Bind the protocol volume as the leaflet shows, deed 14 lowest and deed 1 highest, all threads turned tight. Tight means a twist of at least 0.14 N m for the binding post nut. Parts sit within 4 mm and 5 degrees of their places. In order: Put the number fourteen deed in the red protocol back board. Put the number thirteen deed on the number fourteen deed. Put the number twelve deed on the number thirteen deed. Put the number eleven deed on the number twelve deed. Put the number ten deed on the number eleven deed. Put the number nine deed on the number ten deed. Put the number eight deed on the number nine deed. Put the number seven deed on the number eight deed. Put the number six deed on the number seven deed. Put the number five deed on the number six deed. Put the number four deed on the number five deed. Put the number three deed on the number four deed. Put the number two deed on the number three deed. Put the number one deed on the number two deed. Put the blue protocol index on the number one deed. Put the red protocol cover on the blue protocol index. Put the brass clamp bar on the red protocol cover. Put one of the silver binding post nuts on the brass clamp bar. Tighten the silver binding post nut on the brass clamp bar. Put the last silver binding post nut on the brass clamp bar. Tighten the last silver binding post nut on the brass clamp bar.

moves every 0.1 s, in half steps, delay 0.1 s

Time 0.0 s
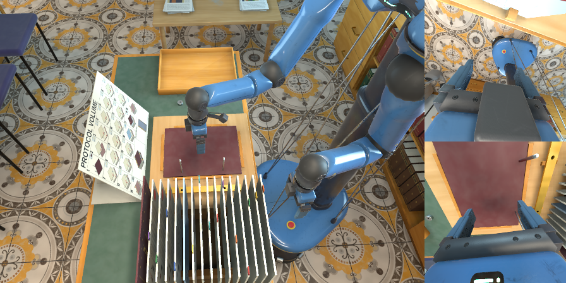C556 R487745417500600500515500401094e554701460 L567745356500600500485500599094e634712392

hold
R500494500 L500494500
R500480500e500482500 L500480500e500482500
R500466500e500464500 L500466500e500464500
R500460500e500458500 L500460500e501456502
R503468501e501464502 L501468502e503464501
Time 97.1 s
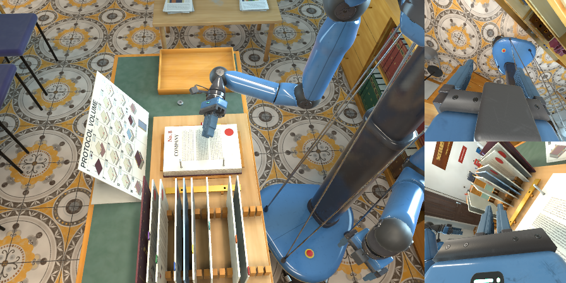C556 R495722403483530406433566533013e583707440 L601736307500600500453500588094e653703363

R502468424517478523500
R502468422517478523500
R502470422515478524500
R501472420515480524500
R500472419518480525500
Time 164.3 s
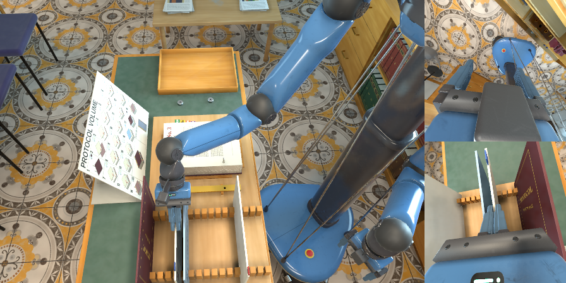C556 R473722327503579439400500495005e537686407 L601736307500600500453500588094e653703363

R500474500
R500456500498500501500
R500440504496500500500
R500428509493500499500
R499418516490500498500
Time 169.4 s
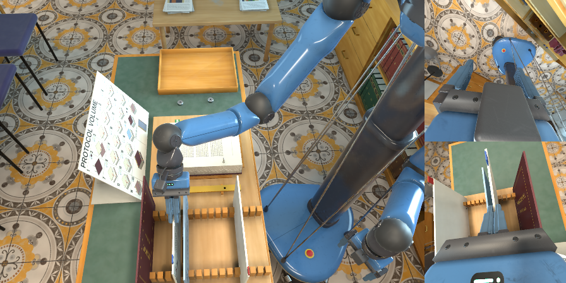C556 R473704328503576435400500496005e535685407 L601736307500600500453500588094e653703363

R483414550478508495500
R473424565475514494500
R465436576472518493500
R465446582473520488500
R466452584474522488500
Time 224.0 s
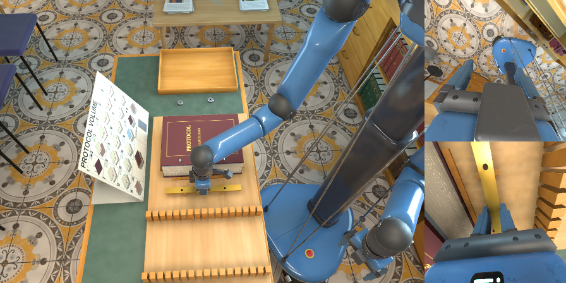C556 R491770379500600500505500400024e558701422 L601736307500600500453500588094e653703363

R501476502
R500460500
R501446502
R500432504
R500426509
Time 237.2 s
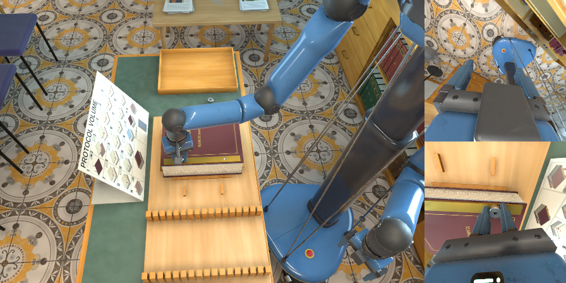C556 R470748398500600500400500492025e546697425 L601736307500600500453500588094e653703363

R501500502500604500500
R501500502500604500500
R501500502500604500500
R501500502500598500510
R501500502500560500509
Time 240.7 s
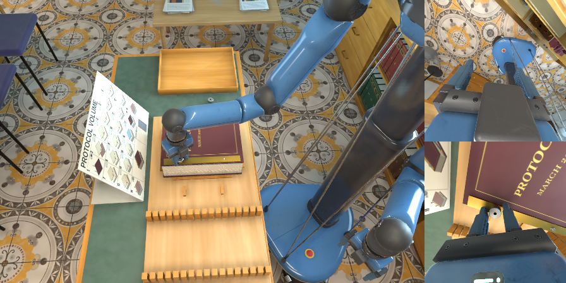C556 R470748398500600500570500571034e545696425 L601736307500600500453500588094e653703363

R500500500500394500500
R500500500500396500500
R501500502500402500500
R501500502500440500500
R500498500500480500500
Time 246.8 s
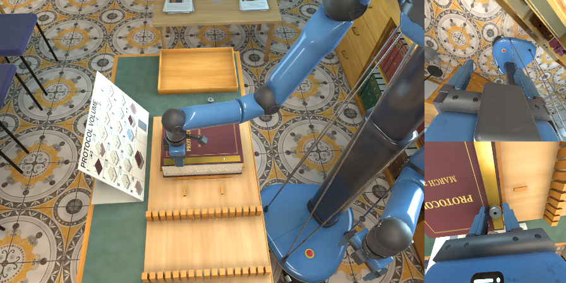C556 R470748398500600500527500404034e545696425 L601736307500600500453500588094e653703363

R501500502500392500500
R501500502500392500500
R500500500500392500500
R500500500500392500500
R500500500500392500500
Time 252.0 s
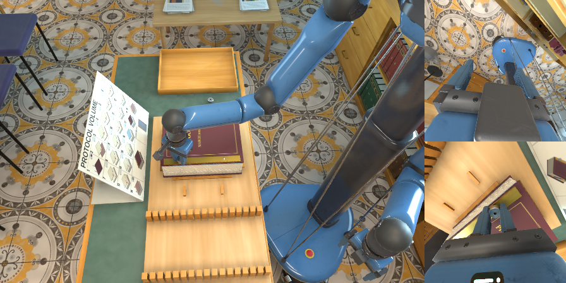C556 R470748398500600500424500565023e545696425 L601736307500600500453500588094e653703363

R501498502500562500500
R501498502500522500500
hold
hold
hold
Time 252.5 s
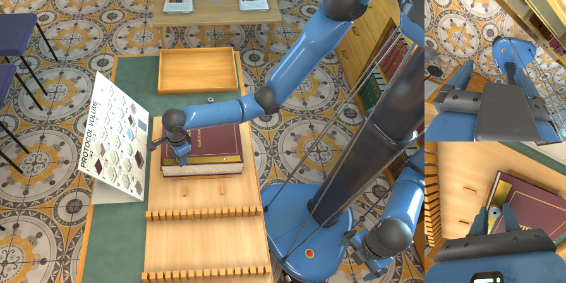C556 R470748399500600500445500584034e546697425 L601736307500600500453500588094e653703363

R500500500500492500500
R499500498500454500500
R501500497500414500500
R502498499500396500500
R501498502500392500500
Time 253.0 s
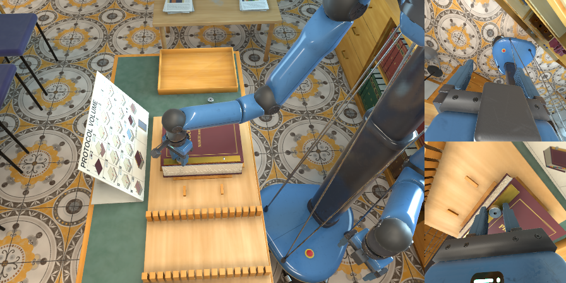C556 R470748398500600500409500543034e546697425 L601736307500600500453500588094e653703363

R501500502500392500500
R500500500500392500500
R500500500500392500500
R500500500500392500500
R500500500500392500500
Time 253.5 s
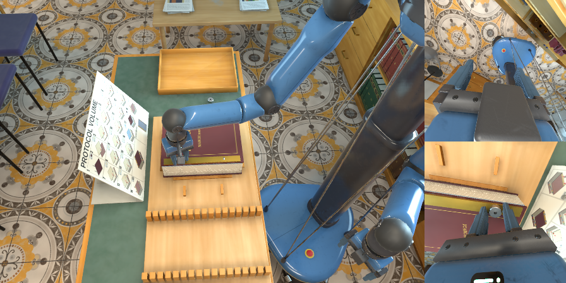C556 R470748399500600500417500444034e546697425 L601736307500600500453500588094e653703363

R500500500500392500500
R500498500500392500500
R500498500500392500500
R500500500500392500500
R500500500500392500500
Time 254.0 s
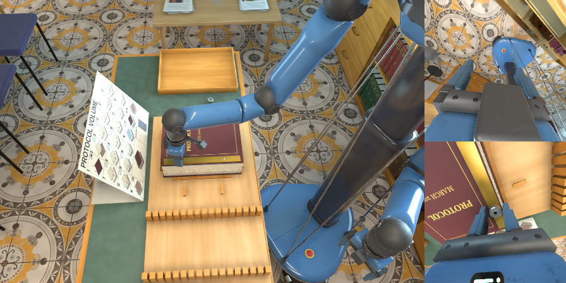C556 R470748399500600500506500400034e546697425 L601736307500600500453500588094e653703363

R500500500500392500500
R500498500500392500500
R500498500500392500500
R500500500500392500500
R503500501500392500500
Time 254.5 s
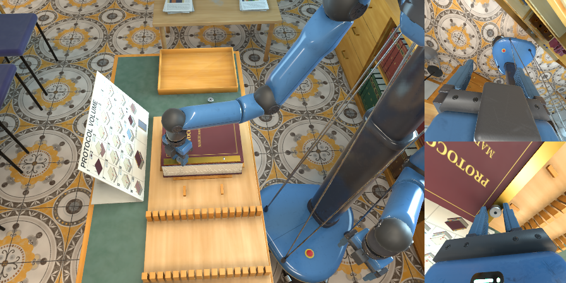C556 R470748398500600500589500454034e545696425 L601736307500600500453500588094e653703363

R502500499500392500500
R500500500500392500500
R500500500501392502500
R500498500501392502500
R500498500500392500500
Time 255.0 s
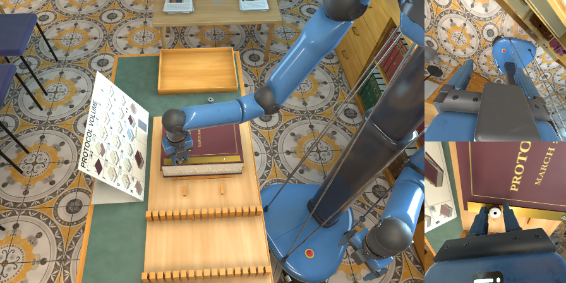C556 R470748398500600500585500553034e546697425 L601736307500600500453500588094e653703363

R500500500500392500500
R501500502500392500500
R500500500500392500500
R500500500500400500500
R500500500500438500500
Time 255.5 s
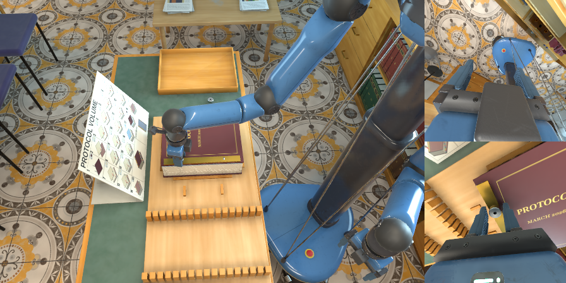C556 R470748398500600500500500600034e545696425 L601736307500600500453500588094e653703363

hold
hold
R500498500500500500466
hold
hold
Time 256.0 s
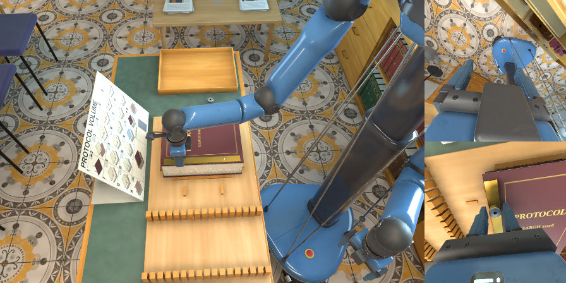C556 R470748398500600500490500600032e545696425 L601736307500600500453500588094e653703363

hold
hold
hold
R501500502500546500500
R501500502500592500500
R501500502500606500500
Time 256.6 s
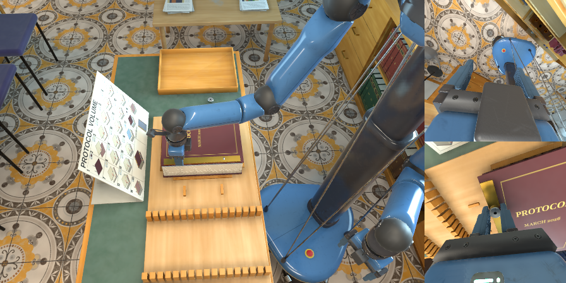C556 R470748398500600500525500597025e545696425 L601736307500600500453500588094e653703363

R500500500500608500500
R500500500500608500500
R500500500500608500500
R500500500500608500500
R500500500500608500500
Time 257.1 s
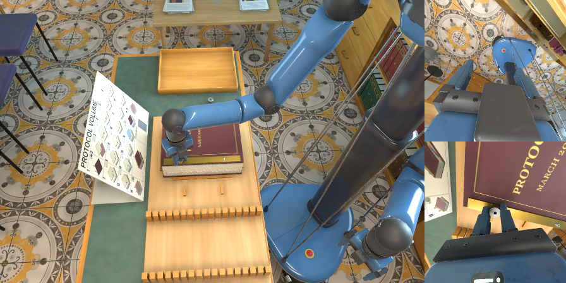C556 R470748398500600500596500528025e545696425 L601736307500600500453500588094e653703363

R500500500500608500500
R500500500500608500500
R500500500500608500500
R500500500500608500500
R500500500500608500500
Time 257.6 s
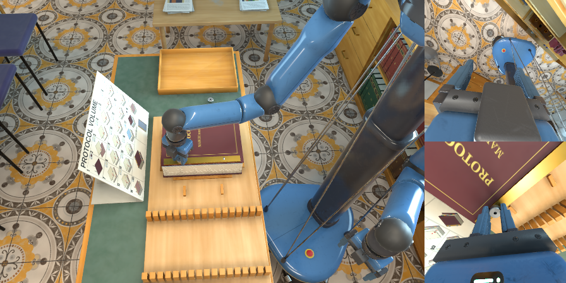C556 R470748398500600500574500432025e545696425 L601736307500600500453500588094e653703363

R500500500500608500500
R500500500500608500500
R500500500500608500500
R500500500500608500500
R500498500500608500500
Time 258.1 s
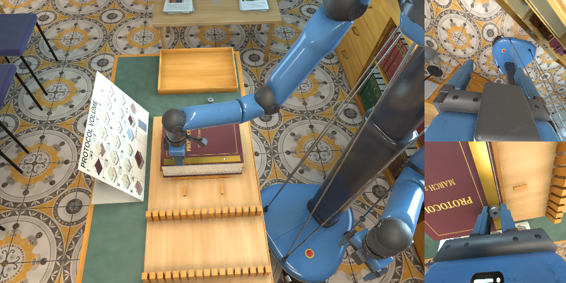C556 R470748398500600500479500402025e546696425 L601736307500600500453500588094e653703363

R500498500500608500500
R500498500500608500500
R501498502500608500500
R501498502500608500500
R501498502500608500500
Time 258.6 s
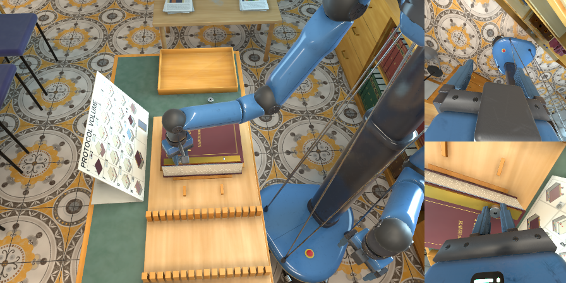C556 R470748398500600500405500468025e546697425 L601736307500600500453500588094e653703363

R500498500500608500500
R501498502500608500500
R501498502500608500500
R501498502500608500500
R501498502500602500510
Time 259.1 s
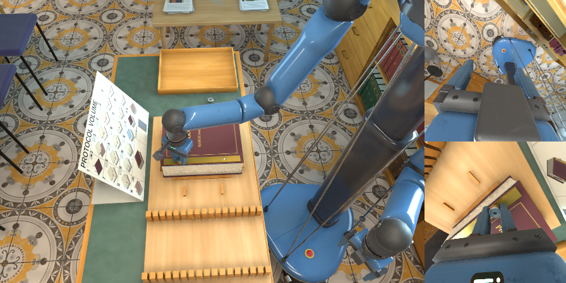C556 R470748398500600500418500557025e546697425 L601736307500600500453500588094e653703363

R501498502500562500509
R501498502500522500500
hold
R502500499500492500500
R501500497500452500500
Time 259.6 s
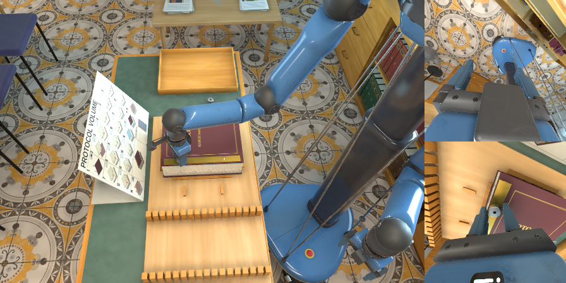C556 R470748399500600500443500582034e546697425 L601736307500600500453500588094e653703363

R499500498500412500500
R500500500500396500500
R501500502500392500500
R501500502500392500500
R500498500500392500500
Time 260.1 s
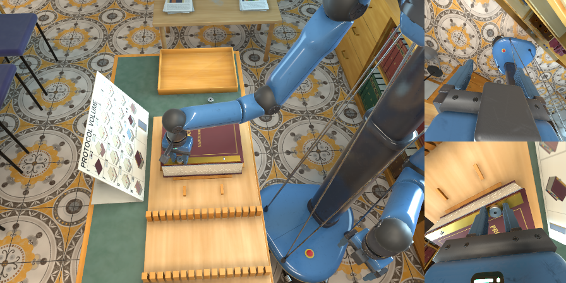C556 R470748399500600500400500502034e546697425 L601736307500600500453500588094e653703363

R500498500500392500500
R500500500500392500500
R500500500500392500500
R500500500500392500500
R500498500500392500500
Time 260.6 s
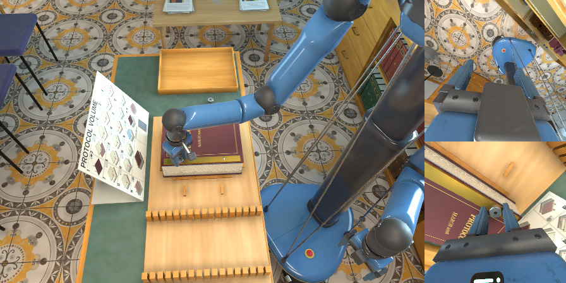C556 R470748399500600500447500415034e546697425 L601736307500600500453500588094e653703363

R500500500500392500500
R500500500500392500500
R500500500500392500500
R500498500500392500500
R500498500500392500500
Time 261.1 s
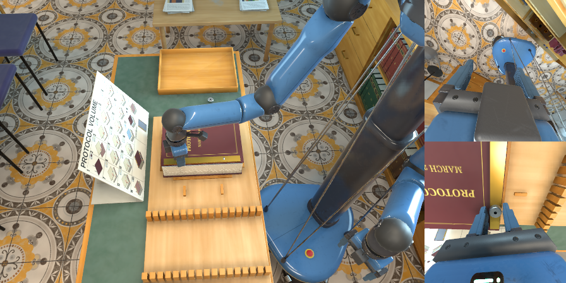C556 R470748399500600500546500411034e545696425 L601736307500600500453500588094e653703363

R500500500500392500500
R502500499500392500500
R502500499501392502500
R501500502501392502500
R501500502500392500500
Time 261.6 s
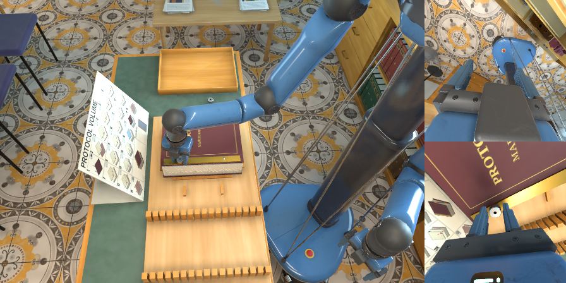C556 R470748399500600500600500494034e546697425 L601736307500600500453500588094e653703363

R500498500500392500500
R500498500500392500500
R500500500500392500500
R500500500500392500500
R500500500500392500500
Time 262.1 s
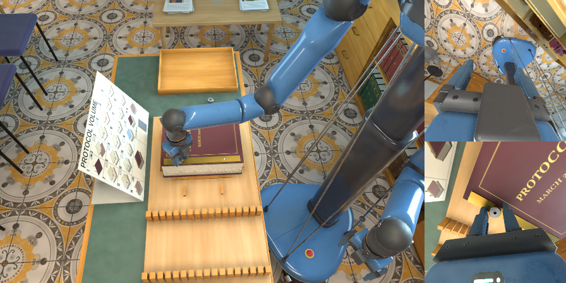C556 R470748399500600500556500583034e545696425 L601736307500600500453500588094e653703363

R500500500500394500500
R500500500500400500500
R500498500500438500500
R500498500500478500500
hold
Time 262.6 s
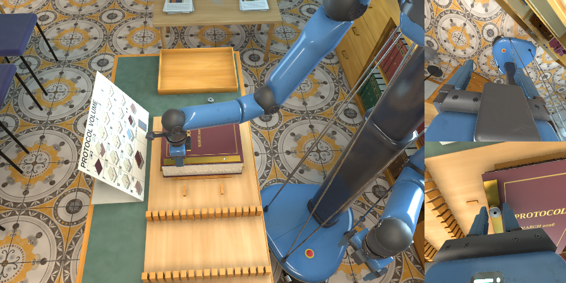C556 R470748398500600500490500599034e545696425 L601736307500600500453500588094e653703363

R500500500500502500466
hold
hold
hold
hold
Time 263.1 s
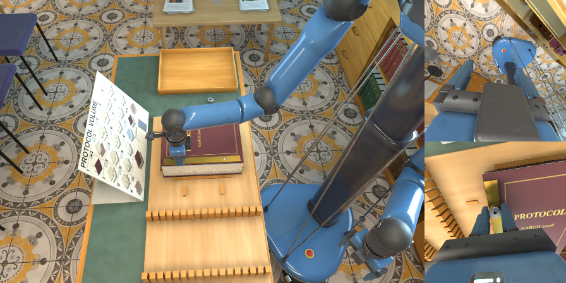C556 R470748398500600500491500600025e545696425 L601736307500600500453500588094e653703363

hold
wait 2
R501500502500544500500
R501500502500588500500
R503500501500602500500
R502500499500598500500
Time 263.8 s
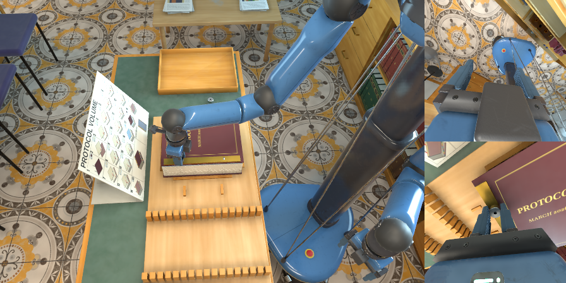C556 R470748398500600500542500591025e545696425 L601736307500600500453500588094e653703363

R502500499500574500500
R500500500500548500500
R500498500500484500500
hold
hold
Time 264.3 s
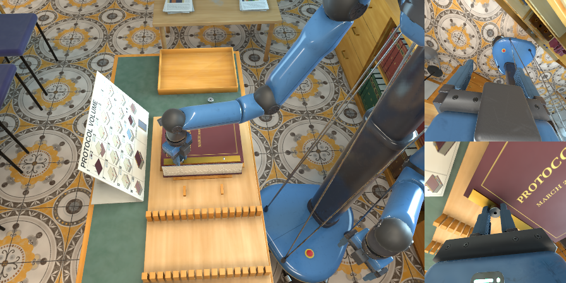C556 R470748398500600500562500579025e545696425 L601736307500600500453500588094e653703363

hold
hold
R500498500500544500500
R500498500500588500500
R500498500500604500500
R500498500500604500500
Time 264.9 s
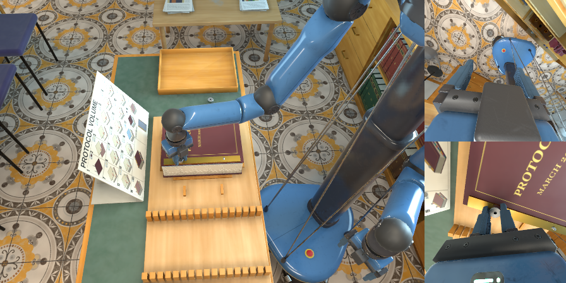C556 R470748399500600500593500537025e545696425 L601736307500600500453500588094e653703363

R500498500500604500500
R500498500500606500500
R500498500500606500500
R500498500502604499500
R500498500502604499500
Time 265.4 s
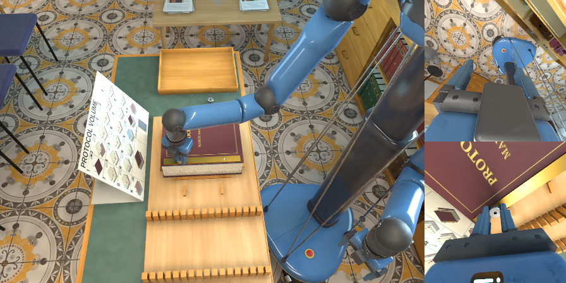C556 R470748398500600500581500441025e545696425 L601736307500600500453500588094e653703363

R500498500500606500500
R500498500500606500500
R500498500500606500500
R500498500500604500500
R500498500500604500500
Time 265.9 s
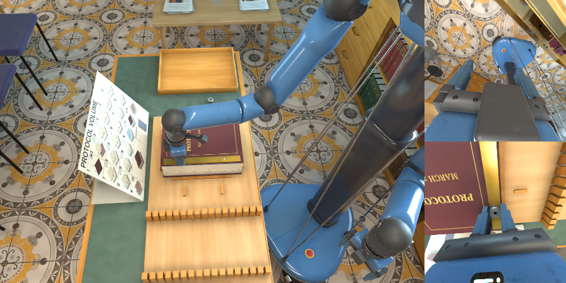C556 R470748398500600500494500400024e545696425 L601736307500600500453500588094e653703363

R500498500500606500500
R500498500500606500500
R500498500502606499500
R500498500502602499500
R500500500498464501500
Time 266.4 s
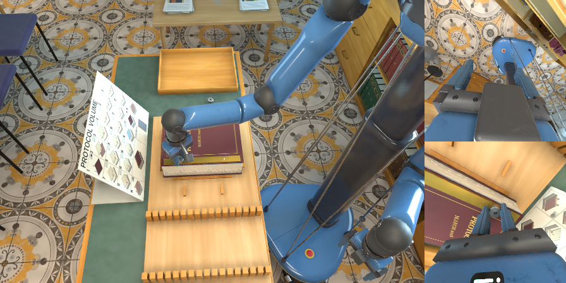C556 R470748398501600500413501450025e545696425 L601736307500600500453500588094e653703363

hold
hold
hold
hold
R502500499500528500500
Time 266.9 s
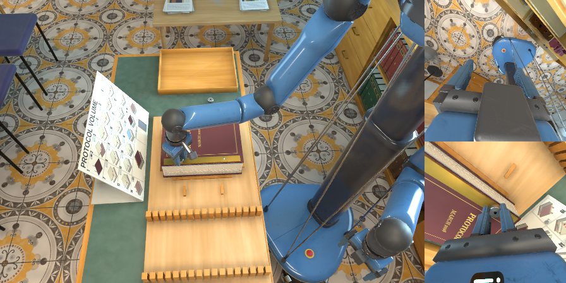C556 R470748398500600500435500424024e545696425 L601736307500600500453500588094e653703363

R502500499500556500500
R500500500500566500500
R500500500500568500500
R500500500500568500500
R500500500500564500500
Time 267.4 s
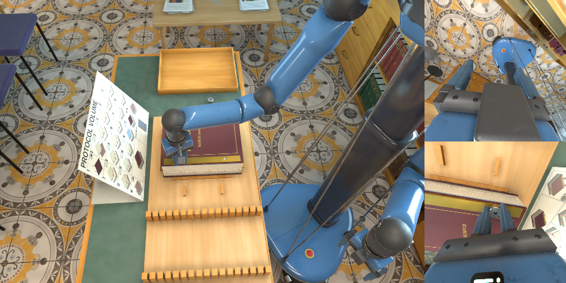C556 R470748398500600500404500472024e545696425 L601736307500600500453500588094e653703363

R501500502500542500500
hold
hold
R500500500500502500515
hold
hold
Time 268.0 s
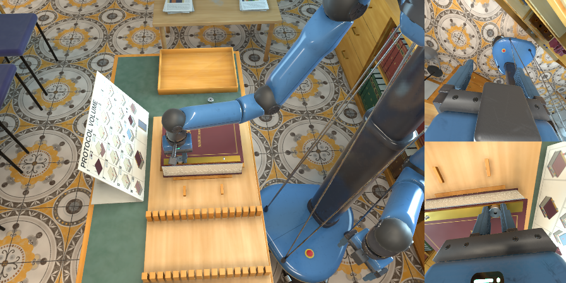C556 R470748398500600499401500489025e545696425 L601736307500600500453500588094e653703363

hold
hold
hold
R501496502
R503482505
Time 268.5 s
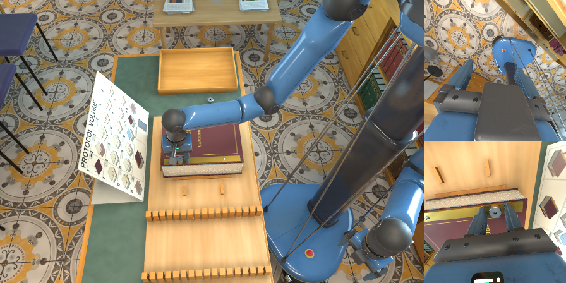C556 R470748398500600499401500490040e545696425 L601736307500600500453500588094e653703363

R505468515500498500500
R512466541500492500500
R520472568500488500500
R526486589500486500500
R529500601500482500500
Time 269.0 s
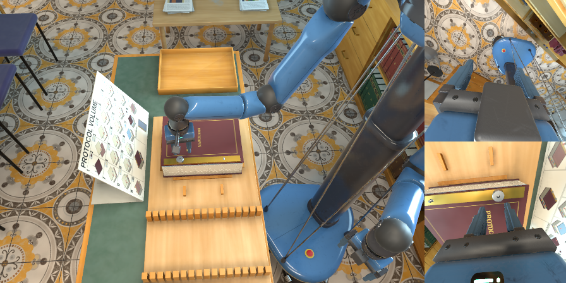C556 R474741410500600499401500483040e551700431 L601736307500600500453500588094e653703363

R531508605502482499500
R530510603502482499500
R530512603502482499500
R530514603500482500500
R530516603500482500500
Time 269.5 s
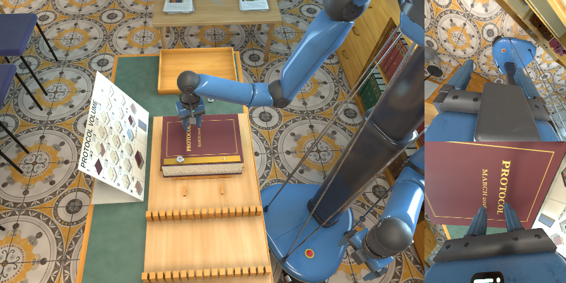C556 R482744438500600499406500467040e561703440 L601736307500600500453500588094e653703363

R530516603502484499500
R532518602502484499500
R530518603503482501500
R530522603503482501500
R531524600502484499500
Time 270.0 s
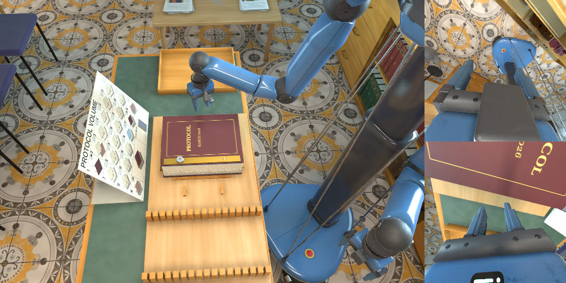C556 R491749467500600499413499451040e566704445 L601736307500600500453500588094e653703363

R530532598502484499500
R525540592501484502500
R518552573501488502500
R514560549502492499500
R507554525
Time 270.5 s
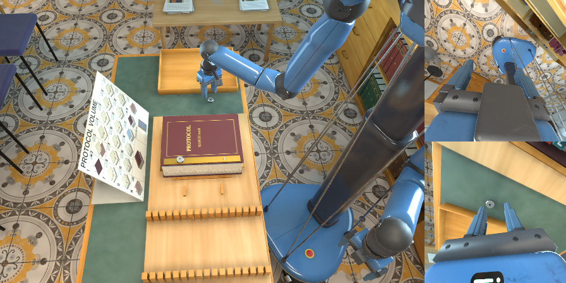C556 R498760490499600499420499440040e566704450 L601736307500600500453500588094e653703363

R502540510502498499500
R499522503
hold
R500498500501500502500
R500498500
